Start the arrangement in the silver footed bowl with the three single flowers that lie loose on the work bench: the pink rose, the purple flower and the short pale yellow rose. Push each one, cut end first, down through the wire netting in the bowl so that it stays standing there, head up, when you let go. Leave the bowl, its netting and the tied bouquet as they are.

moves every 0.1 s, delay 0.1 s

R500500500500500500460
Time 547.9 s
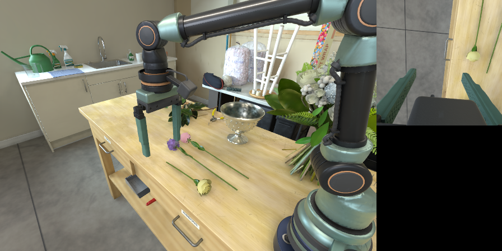C529 R484565341500600500572500570080

R502505504501500502460
R504514511502500505460
R507524520503500507482
R509532527504501510500
R511537530506501511500
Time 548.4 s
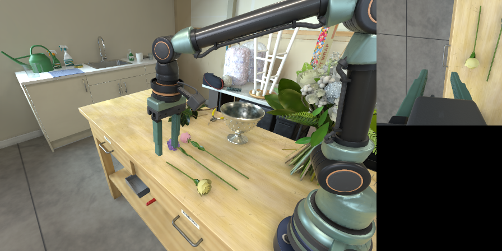C530 R487572344492600503571504570040

R511538532507501512500
R511537533508501511500
R512538534509501510500
R513538534509501510500
R513538534510501510500
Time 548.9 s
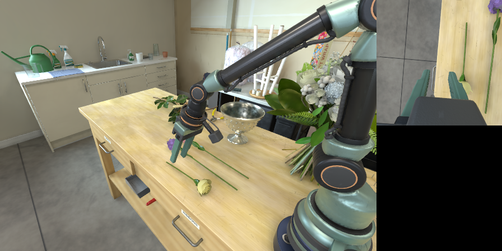C530 R493593361472594517571509570032

R513537534511501509500
R512537533511501508500
R511534527509501506500
R508528519506501504500
R504518511504501502500
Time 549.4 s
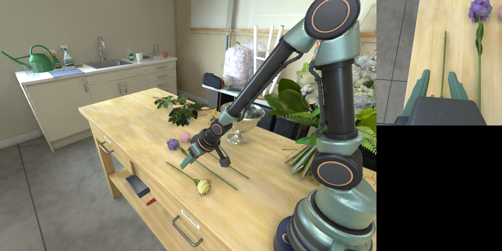C530 R499613376459585534571506570032

R502507505
R501501502
hold
hold
hold
R502504495500500500500
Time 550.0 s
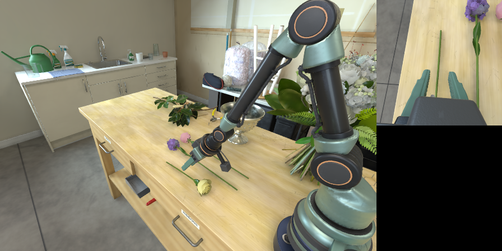C530 R500616379458584536572506570032

R504509491500500500497
R504518492
R502525495500500500500
R501523497500500500497
R500517498
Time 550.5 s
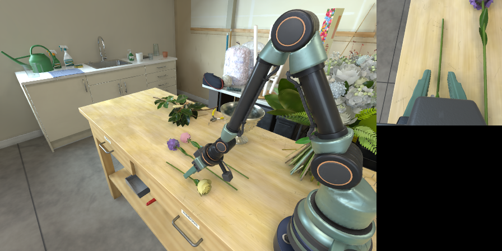C530 R501625375458584535571506570026

R500509499500500500497
R500503500
R500500501500500500497
hold
R500500500500500500497
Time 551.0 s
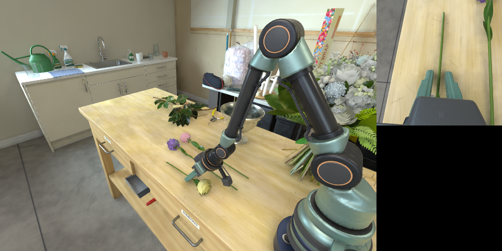C530 R501628375458584535571506570020

hold
R500500500500500500497
hold
R500500500500500500497
hold
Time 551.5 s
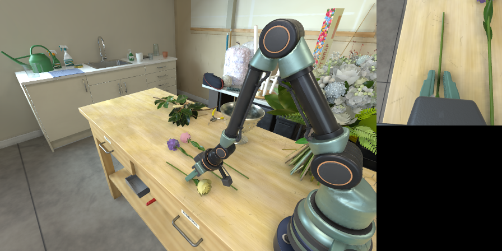C530 R501628375458584535571506570011

R500500500500500500497
hold
R500500500500500500497
hold
hold
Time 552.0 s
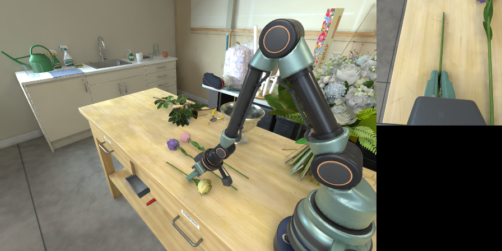C530 R501628375458584535571506570004

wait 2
R501488502499503501507
R503475506498507502500
R508464514496514505500
R513458522495521508500
R516457528494525511500
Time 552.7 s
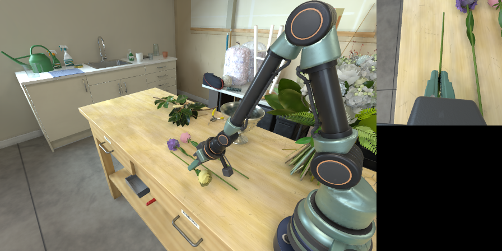C530 R503616379459583538581514558004

R518458531493528512500
R520459532493529513500
R521460533493530514500
R521461533494529514500
R521462533494529515500
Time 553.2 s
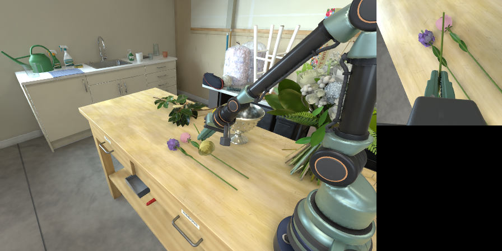C530 R513593396463579548592540506004

R521462533494529516500
R521463533494529516500
R521463533494529517500
R522464533495528517500
R522465533495528518500
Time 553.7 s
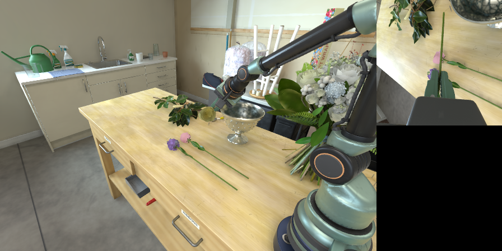C530 R523573413468575558565562456004

R522466532495528518500
R522469531496527518500
R522470531496527519500
R522472530496527520500
R523474529496527520500
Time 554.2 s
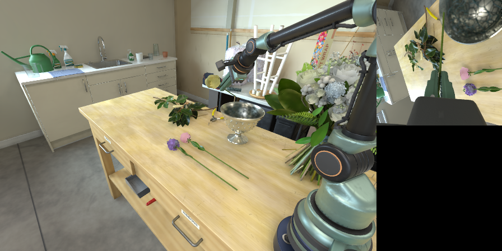C530 R535555430476571566510570429004

R523478528496526520500
R522480528497526521500
R522483527497526521500
R522486525497525521500
R522489524497526522500
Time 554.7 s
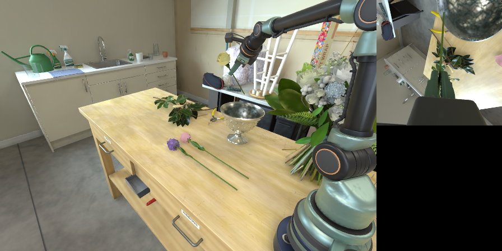C530 R546544445483568571449556434004

R521493522497525522500
R520497521498525522500
R519500519498524522500
R515502515498519518500
R512504511498515513500
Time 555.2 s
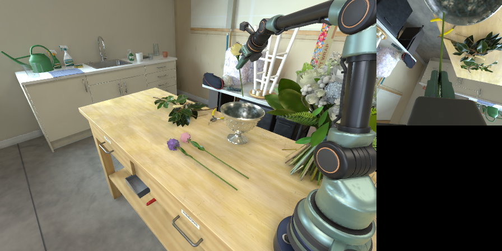C530 R557542457488566574409522466004

R507503505499508507500
hold
hold
R500499500500500500500
R500501500
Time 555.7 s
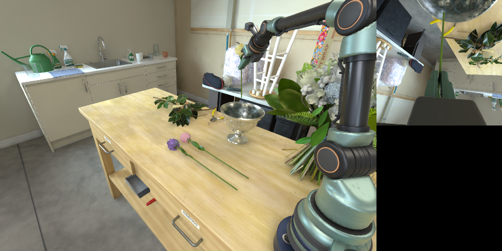C530 R559543459490566574404513475004

R499507498
R499515497499500500500
R501520498
R503525499
R504526499
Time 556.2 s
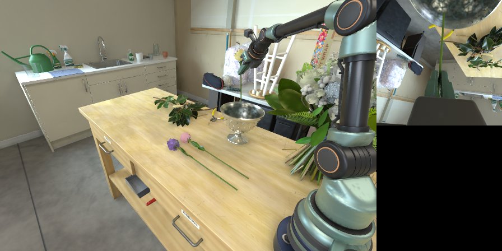C530 R559550458490567573404513475004

R504526499
R504526499500501500500
R504526499
R504526499
R504526499
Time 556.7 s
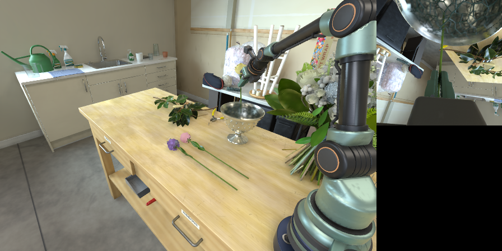C530 R561564458491567574404513476004

R504526499500501500500
R504526499
R503522499
R502517500
R502510500
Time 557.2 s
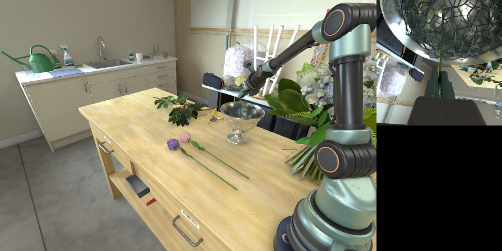C530 R563577457492567574403513477004

hold
hold
R500499500500500500500
hold
hold
R500500500500500500520
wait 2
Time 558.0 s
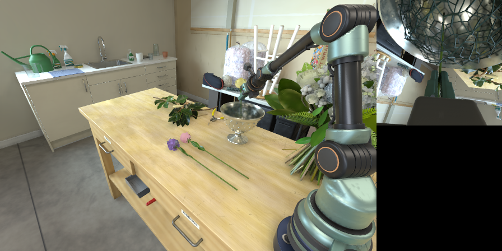C530 R563579457492567574403513477004

hold
R500497497
R499490492
R496483485500499500500
R492477480500498500500
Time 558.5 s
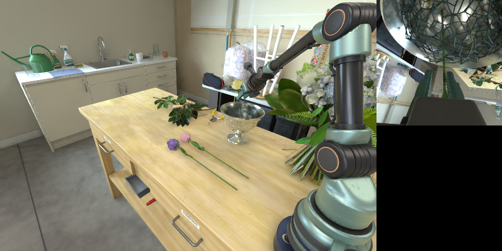C530 R563577456492567574403513477024

R489477480500497500500
R488483484500497500500
R491489490
R495495496
hold
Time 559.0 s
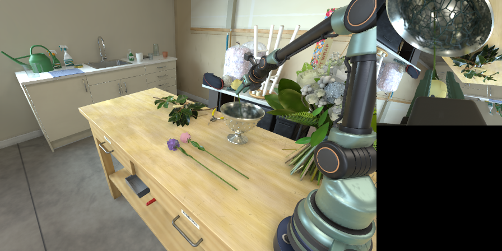C530 R558567447489566574405513473024

hold
hold
R496503495498495495508
R492507489495488489500
R488510484493482484500
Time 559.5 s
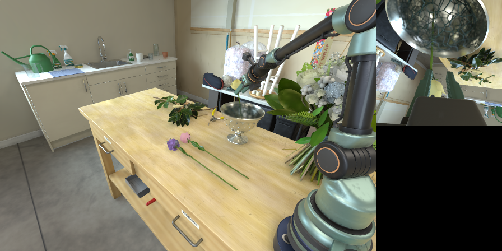C530 R557567445488569571407517468024

R485512482492478481500
R485512482492475480500
R485512483492474481500
R484512483492473482500
R485513485492472482500
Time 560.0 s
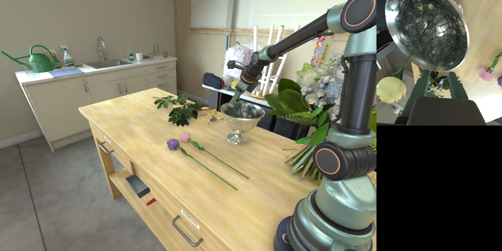C530 R550574435487583555441538429032

R485513486493471483500
R486512487493471485500
R486512488492471486500
R487512489492471486500
R487513490492470487500
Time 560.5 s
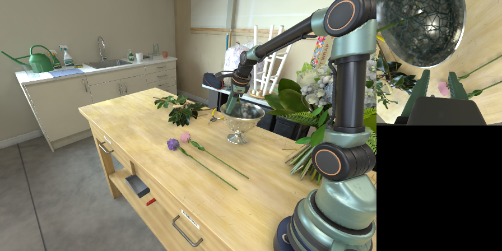C530 R542581428489593535499535406032

R488513490492470488500
R488514491492470489500
R489514492491469490500
R490514492491469491500
R490514492491469493500
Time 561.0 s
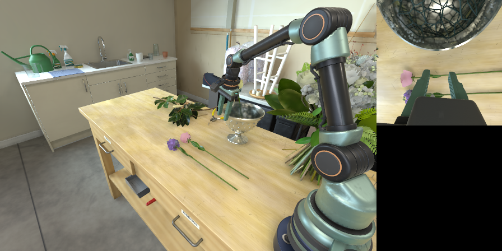C530 R536588423495599514557515419032

R490514493491469494500
R491515494490468495500
R491515494489468495500
R491515494489469497500
R492515494488469498500
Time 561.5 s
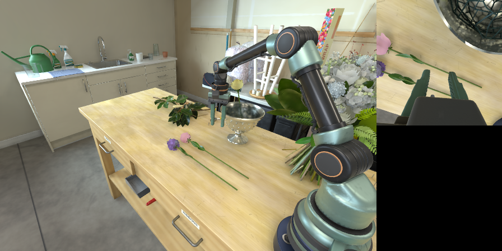C530 R531596419503600494593495465032

R492515494488469499500
R492516495488469500500
R493516495487470501500
R493517495486470502500
R493517495485470503500
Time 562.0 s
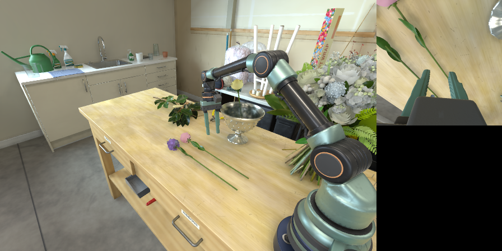C530 R527605416513596474597494524032

R493518495485470504500
R494518495485472505500
R495518496488477505500
R496517498491484504500
R497510499495492502500
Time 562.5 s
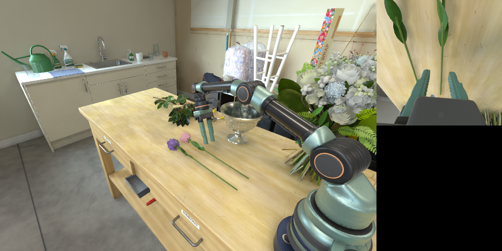C530 R523614414522588459574513567032

hold
R500500500
hold
hold
R500507501
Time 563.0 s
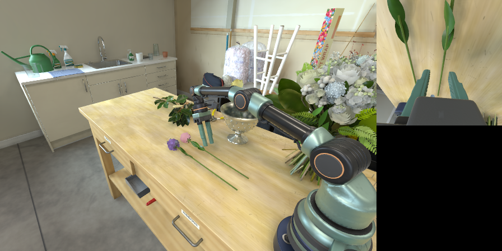C530 R523616413524587457570515569032

R500514501500499501497
R500519501
R500521500
R499519500500500500497
R499515501
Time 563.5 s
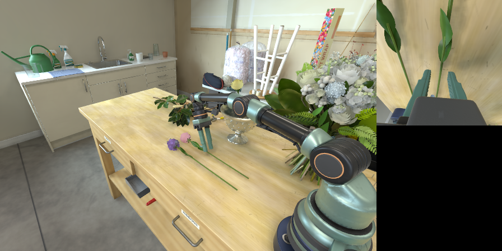C530 R523625413523587457570516570026

R500509500500500500497
R500503500
R500500500500500500497
R500500500
R500500500500500500497
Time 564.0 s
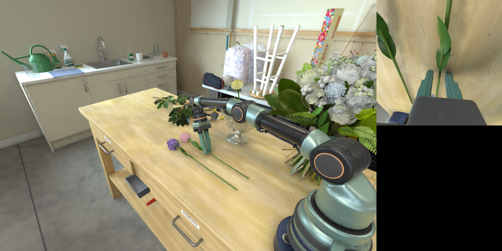C530 R523628414524587457570516570020

hold
R500500500500500500497
hold
R500500500500500500497
hold
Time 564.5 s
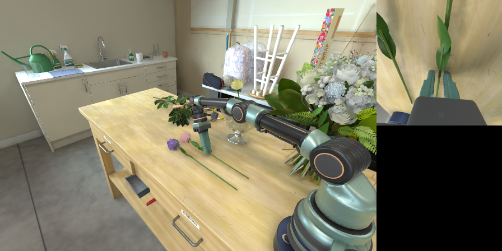C530 R523628414523587457570516570011

R500500500500500500497
hold
R500500500500500500497
hold
hold
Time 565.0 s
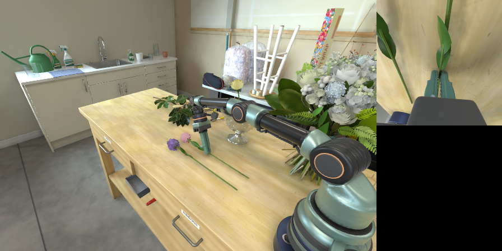C530 R523628414523587457570516570004

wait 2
R501488501501501501507
R503475503503502501500
R507465505506504502500
R511459506508507502500
R514455508511509503500
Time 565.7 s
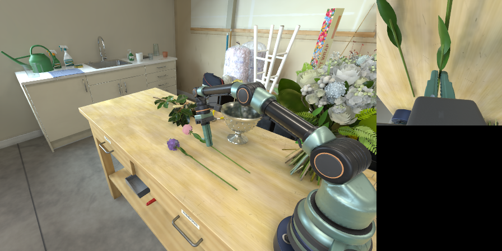C530 R525616415520590462572513568004

R516455509513510504500
R517455509514510504500
R517456509513510504500
R516457509513511504500
R516457509514511504500
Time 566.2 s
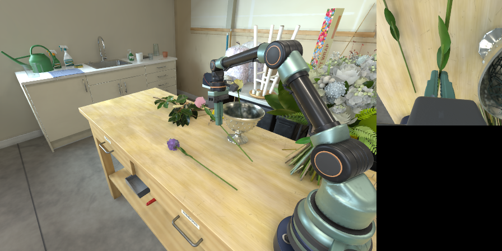C530 R534592420507598483584503555004

R516458508514510505500
R516458509514510505500
R516458509514511505500
R516458509514511505500
R517458510514510505500
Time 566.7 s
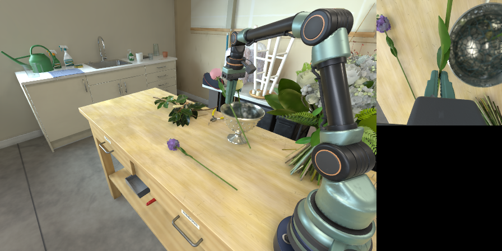C530 R543569425497599511593499536004

R517459510514510505500
R517461510514510505500
R518462511514510505500
R519464512515510505500
R518467513515509505500
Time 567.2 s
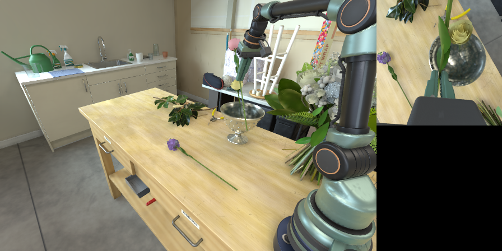C530 R552547431491592538598502518004

R519469514515509505500
R520471514515509505500
R520475515515509505500
R520478517516508505500
R520482519516508504500
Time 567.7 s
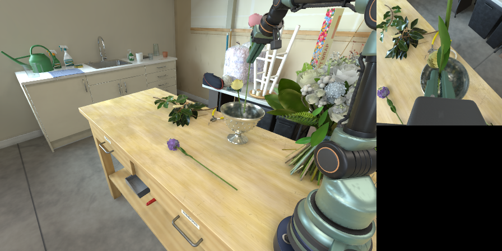C530 R562531439491576564600509502004

R521486519516507504500
R518491517514506503500
R515494514512505503500
R509498509507503502500
R504500503
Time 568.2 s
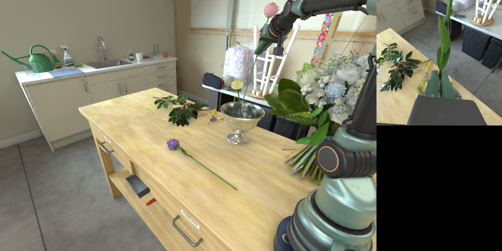C530 R571525448495557582598517495004

hold
hold
R499507500
R497515500
R496521499500499500500
R495525498
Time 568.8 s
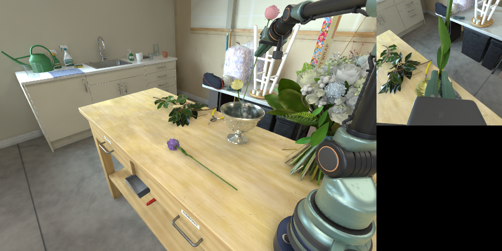C530 R571528448495556582598517494004

R495526498500499500500
R495526498
R495526499499499500500
R495526499
R495526498500499500500
